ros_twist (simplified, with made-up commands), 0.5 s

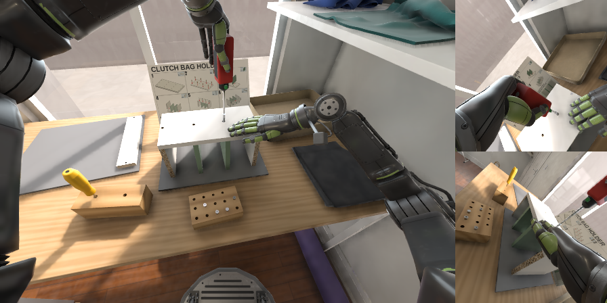R 480 -102 136, 7 23 -97, 22 95 24, 30, tips 55 104 74, 26 143 97, 4 155 100, -18 145 97, -40 123 85. L 564 19 361, 1 -3 -100, -97 23 -2, 26, tips 39 -27 121, 17 -73 125, 3 -64 123, -12 -58 120, -28 -64 109. Base. Head 0 47. Camera 97 0 526, 68 0 -73, 0 -100 0

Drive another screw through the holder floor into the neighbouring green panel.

right_twist: {linear: {x: 0.000, y: 0.000, z: 0.000}, angular: {x: 0.00, y: 0.00, z: 0.00}}
right_gripper: {position: 0.015}
right_thumb: {thumb_x: 0.000, thumb_y: 0.000, thumb_z: 0.000}
right_index: {index_x: 0.000, index_y: 0.000, index_z: 0.000}
right_middle: {middle_x: 0.000, middle_y: 0.000, middle_z: 0.000}
right_ring: {ring_x: 0.002, ring_y: -0.001, ring_z: 0.000}
right_little: {little_x: 0.000, little_y: 0.000, little_z: 0.000}
left_twist: {linear: {x: 0.000, y: 0.001, z: -0.005}, angular: {x: 0.00, y: 0.00, z: 0.00}}
left_gripper: {position: 0.011}
left_thumb: {thumb_x: 0.000, thumb_y: 0.000, thumb_z: 0.000}
left_index: {index_x: 0.000, index_y: 0.000, index_z: 0.000}
left_middle: {middle_x: 0.000, middle_y: 0.000, middle_z: 0.000}
left_ring: {ring_x: 0.000, ring_y: 0.001, ring_z: -0.002}
left_little: {little_x: 0.000, little_y: 0.000, little_z: 0.000}
cmd_vel: {linear: {x: 0.000, y: 0.000}, angular: {z: 0.000}}
head: {pan: 0.00, tilt: 0.00}
